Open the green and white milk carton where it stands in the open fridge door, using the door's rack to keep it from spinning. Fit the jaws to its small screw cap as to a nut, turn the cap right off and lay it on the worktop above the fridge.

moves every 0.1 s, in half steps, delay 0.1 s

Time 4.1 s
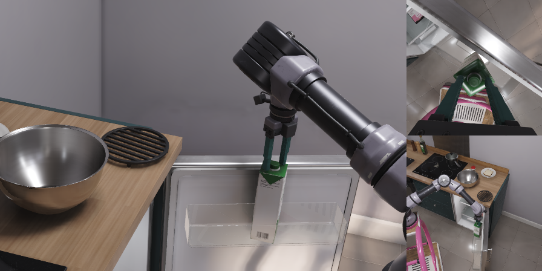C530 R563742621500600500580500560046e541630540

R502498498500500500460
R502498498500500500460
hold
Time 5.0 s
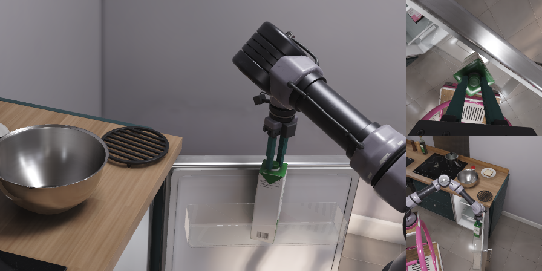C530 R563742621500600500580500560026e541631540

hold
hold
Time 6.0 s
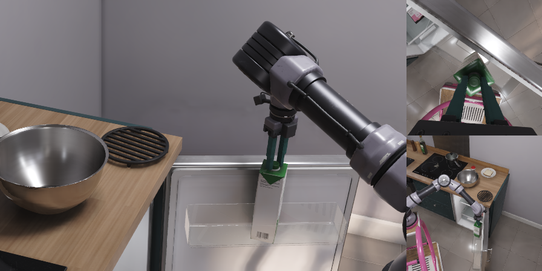C530 R563742621500600500580500560026e541630540

R503490513500464500500
R503490515500458500500
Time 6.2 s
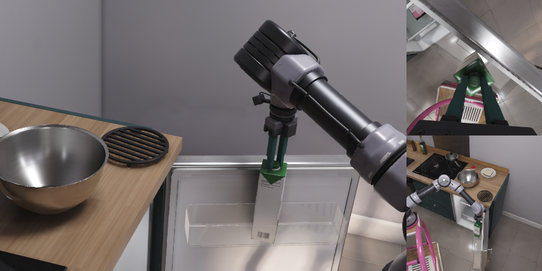C530 R563742622500600500573500568026e543630541

R503492515500458500500
R503494513502462502500
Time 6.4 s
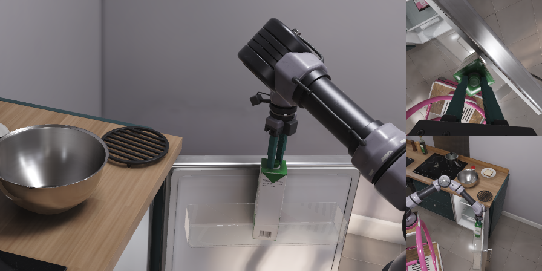C530 R563742624500600500562500579026e545629542

R502498509502466502500
R499500506500468500500
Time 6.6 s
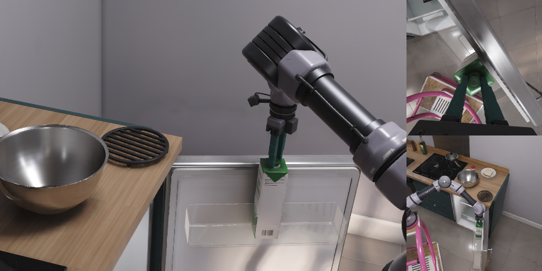C530 R564742625500600500551500586026e547628544

R497500503502464500500
R500502502502458502500
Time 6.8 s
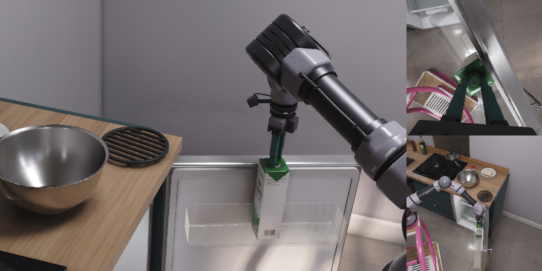C530 R564742625501600498541501591026e548628545

R500502500503446503500
R500502500503434503500
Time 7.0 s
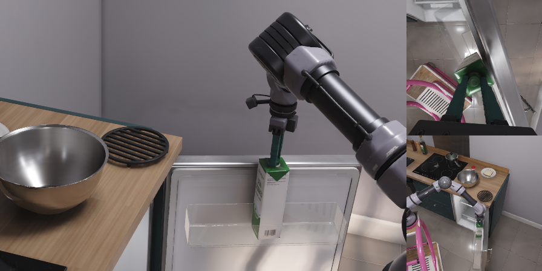C530 R564742625500600498527502596026e550626545

R498500500503418503500
R500498498503406503500
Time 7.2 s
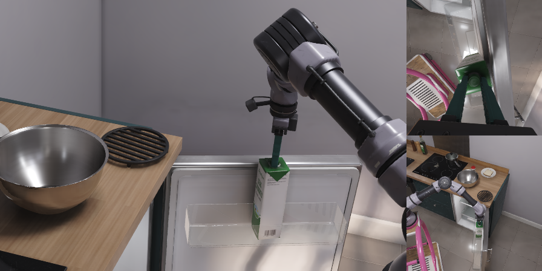C530 R564742625500600498503502600026e552624546

R501496496503394503500
R501496496503388503500
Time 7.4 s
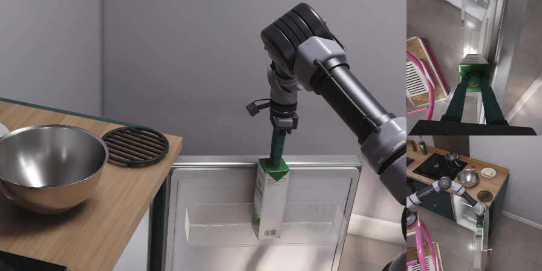C530 R564742625500600498468502595026e556621548

R499494496503384503500
R499492496503384503500
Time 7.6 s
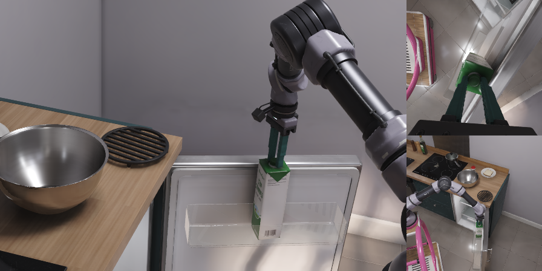C530 R564742625500600499434501575026e561618549

R501492496503384503500
R500492498502384502500
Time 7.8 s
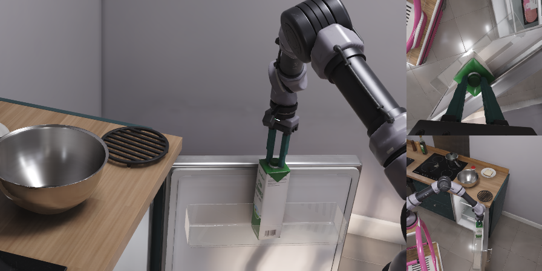C530 R564742624500600499409501542026e565615550

R500492500502384502500
R500492500502384502500
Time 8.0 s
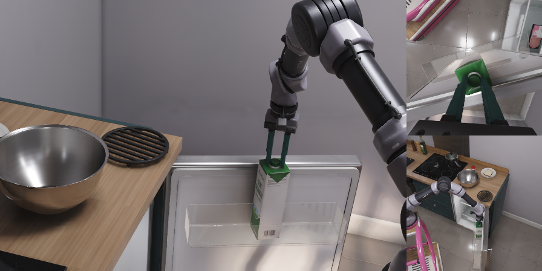C530 R564742624500600499400500502026e570613552

R500492500502384502500
R500492500502384502500
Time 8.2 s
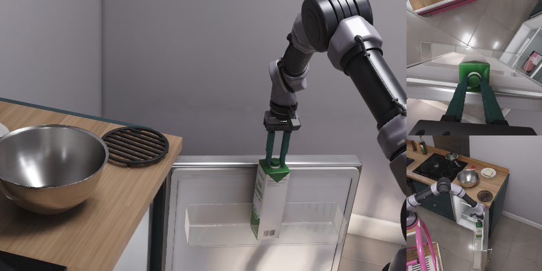C530 R564742624500600499407500462026e575612554

R500492500502386502500
R500492498502384502500
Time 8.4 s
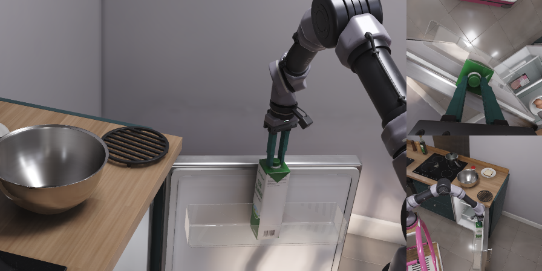C530 R564742624501600500430500429026e579612555

R500492498500384502500
R500492498500384502500
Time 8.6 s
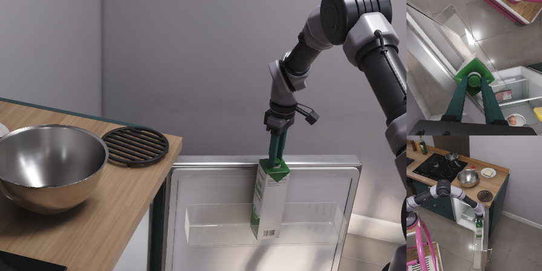C530 R564742624500600500464500407026e584611556

R502492500500384502500
R502492500502384502500
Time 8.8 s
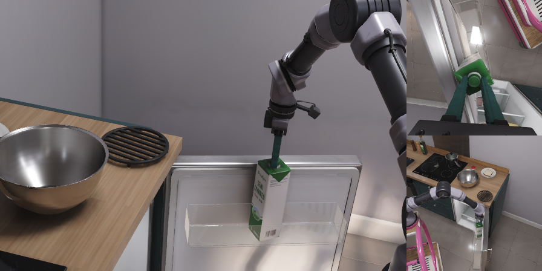C530 R564742624500600499504499400026e589611558

R500492500502384502500
R502492500502386502500
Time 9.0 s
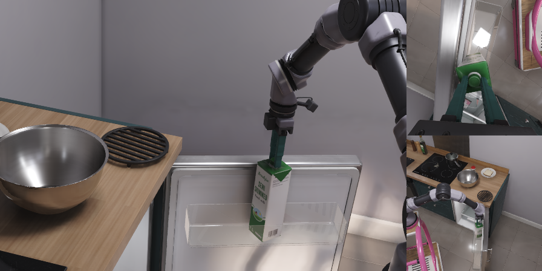C530 R564741624500600499544499410026e593612559

R502490500502394502500
R502490500502406502500
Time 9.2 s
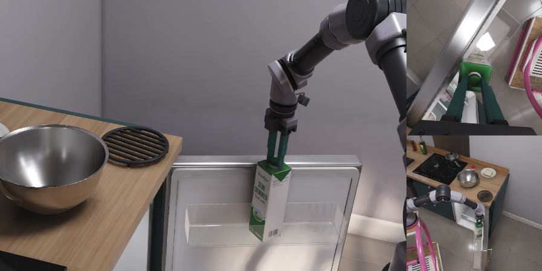C530 R564741624500600499575499434026e597613560

R500490500502426502500
R500490500503446503500
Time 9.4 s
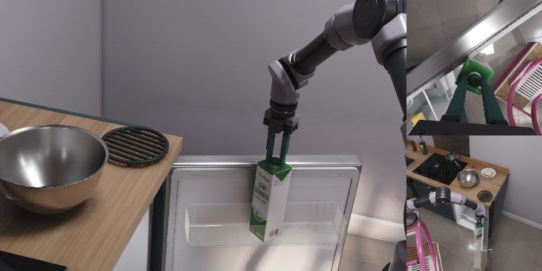C530 R564741624500600499592499460026e600613561

R500492500503470503500
R502492500502488500500
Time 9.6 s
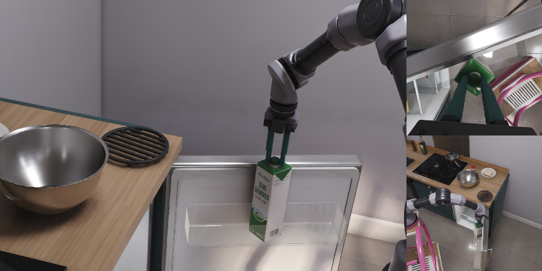C530 R564741624500600499597500476026e601613561

hold
hold
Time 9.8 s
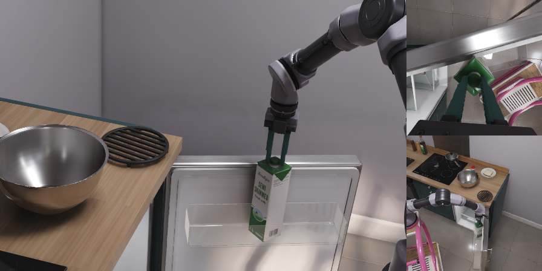C530 R563741624500600499598500479026e601613561

R502490498502514500500
R502488498502530500500
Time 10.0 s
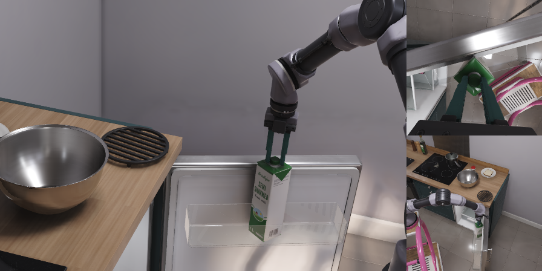C530 R564741624500600499598500478026e601613561

R500488500502546500500
R500490502502556500500
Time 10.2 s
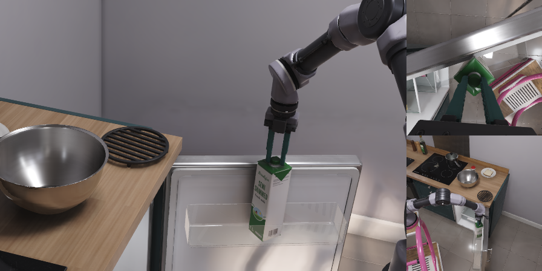C530 R564741624500600499594500466026e599612561

R502494502500556500500
R502494502500550500500
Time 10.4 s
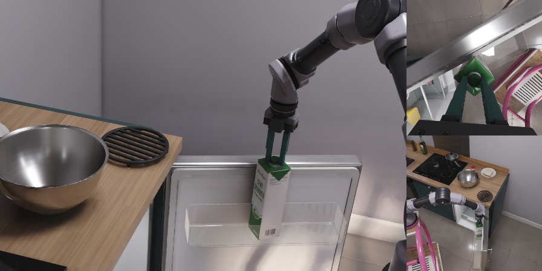C530 R563741625499600500585500447026e598612560

R500494502500530500500
R502492500
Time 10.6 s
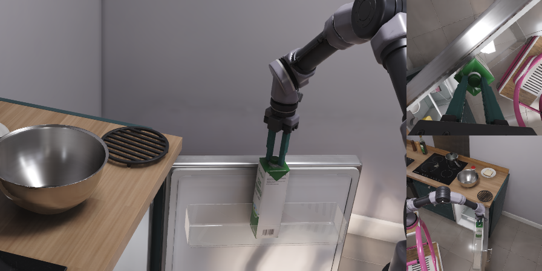C530 R563741625499600500575500434026e596612560

hold
hold
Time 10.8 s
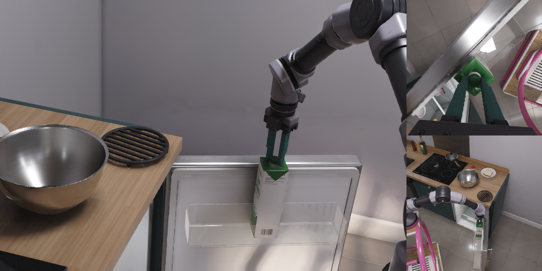C530 R563741625500600499574500433026e596612560

R500498498500494500500
R502502498500486500500
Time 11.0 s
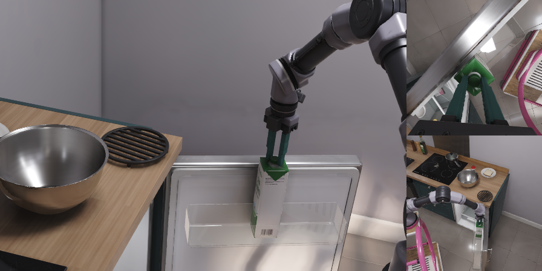C530 R563741625500600500574500433026e596612560

R502502498500464500500e517510508
R502500498500442500500e526510510
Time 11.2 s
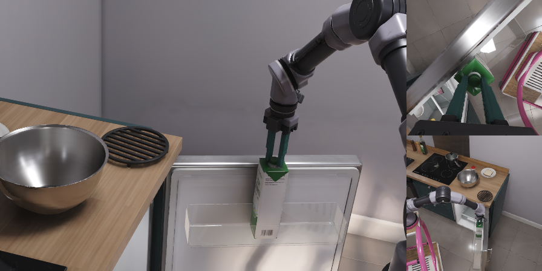C530 R563741625500600500578500438026e597613561

R502498498500424500500
R503498497500414500500
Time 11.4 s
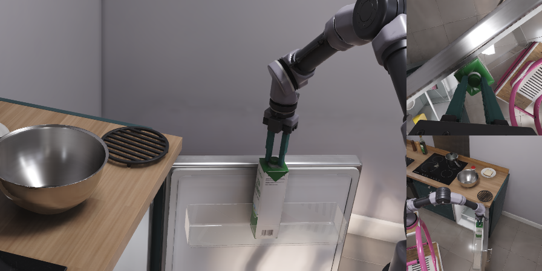C530 R563741625500600500591500458026e600614561

R503494497500420500500
R503492495500436502500
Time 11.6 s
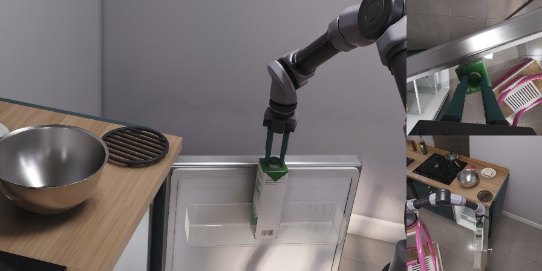C530 R563741625500600500599500487026e603614562

R503492497502464502500
R502494498502486500500
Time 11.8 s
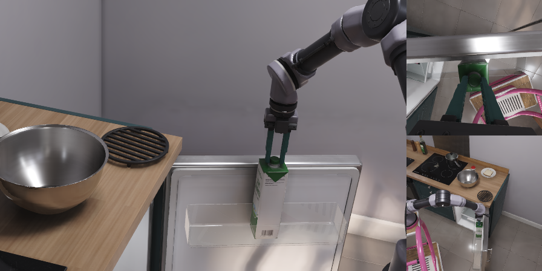C530 R563741625500600499600500507026e605614562

hold
hold
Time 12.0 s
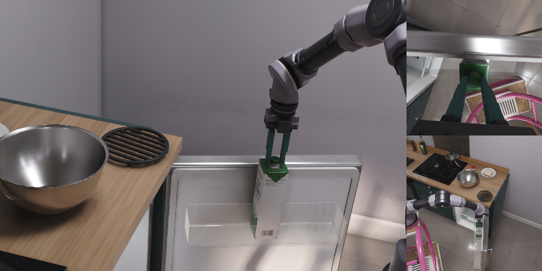C530 R563740625500600500599500510026e604614562

hold
hold
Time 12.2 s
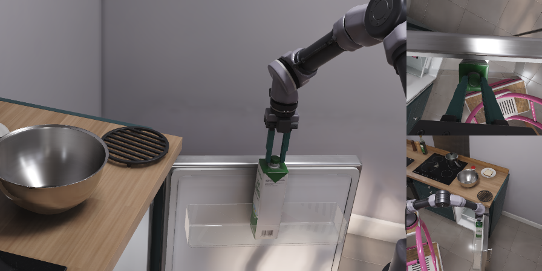C530 R563740625500600500599500510026e604614562

R503500497
hold
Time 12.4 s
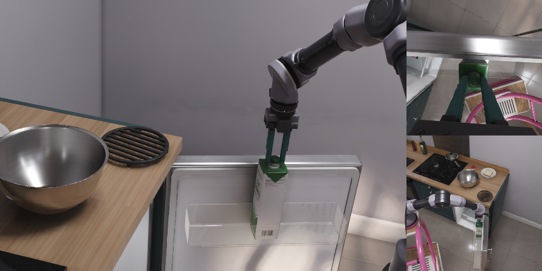C530 R563740625500600500600500510026e604614562

hold
hold
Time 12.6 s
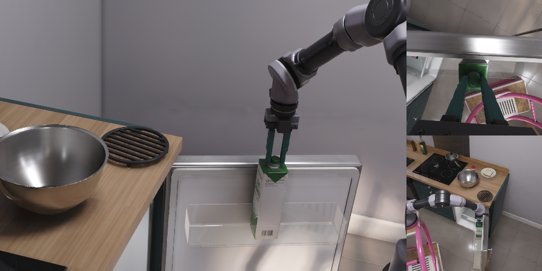C530 R564740625500600500600500510026e605614562

R500488498498500500500
R500474498
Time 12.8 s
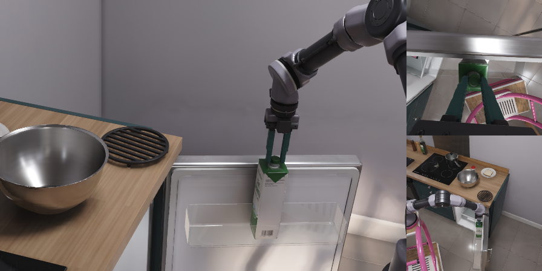C530 R564740624500600500600500510026e605613562

R495458497500502500500
R485448493500504500500
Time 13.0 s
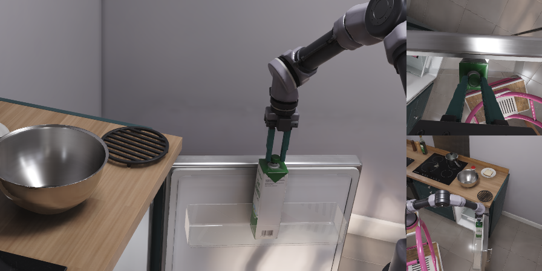C530 R563737624500600499600500510026e605611561

R461440483500506500500
R437440471500508500500
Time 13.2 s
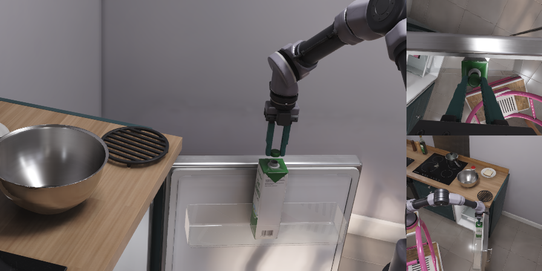C530 R561732624500600500600500508026e603608559

R411446459500508500500
R398458452498510500500
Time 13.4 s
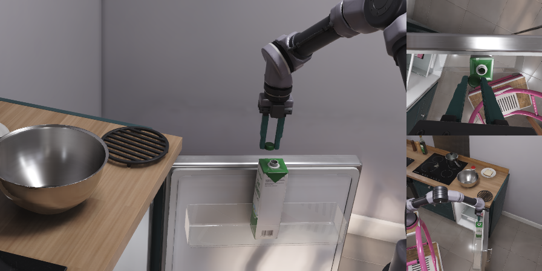C530 R554726620500600500600500505026e598604556

R387468447498510500500
R384476449500510500500
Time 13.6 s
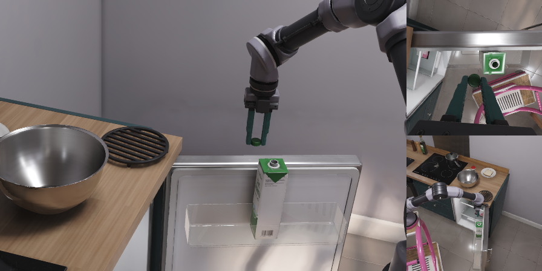C530 R543722616500600499600500501026e591603553

R383484447500510500500
R383490447500510502500
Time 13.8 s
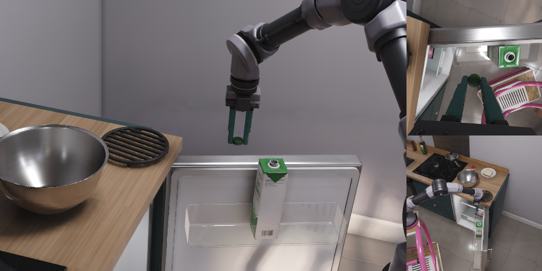C530 R530720611500600499600500498026e583602551

R383496447502510502500e430518484
R385500447502510500500e428524484
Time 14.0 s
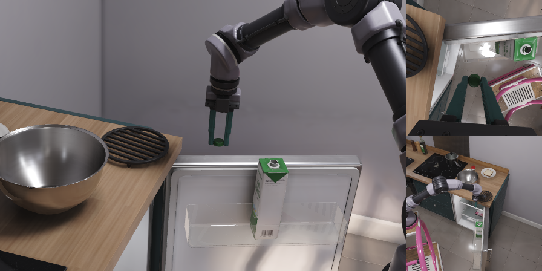C530 R518720605500600499600500494026e576604549

R385506447500510500500
R384512449500510500500
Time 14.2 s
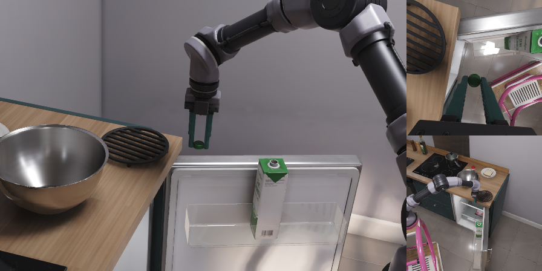C530 R506720600500600500600500491026e569607547

R386520449500510502500
R390528450500510502500
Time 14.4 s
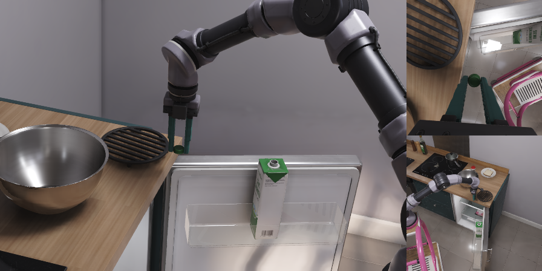C530 R494722595500600499599500487026e560611545

R409538457500510500500
R431542468502508500500
